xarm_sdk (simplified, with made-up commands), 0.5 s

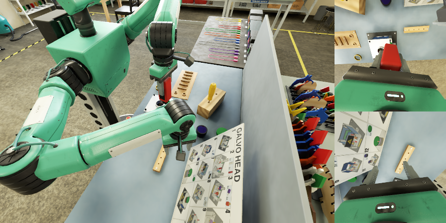R 601 -321 132, 0 1 -100, -86 -50 0, 74. L 493 -150 266, -1 1 -100, -24 -97 -1, 42. Base. Camera 669 -586 666, -24 61 -75, 94 33 -3
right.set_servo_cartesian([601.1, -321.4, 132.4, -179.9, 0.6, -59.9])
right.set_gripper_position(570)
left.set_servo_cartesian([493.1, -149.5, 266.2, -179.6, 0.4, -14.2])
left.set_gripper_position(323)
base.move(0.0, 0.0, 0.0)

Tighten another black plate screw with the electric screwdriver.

right.set_servo_cartesian([598.0, -320.7, 134.2, -179.8, 0.5, -59.9])
left.set_servo_cartesian([411.9, -150.3, 287.2, -179.8, 0.5, -15.0])
left.set_gripper_position(245)
base.move(-0.3, 0.1, 0.0)
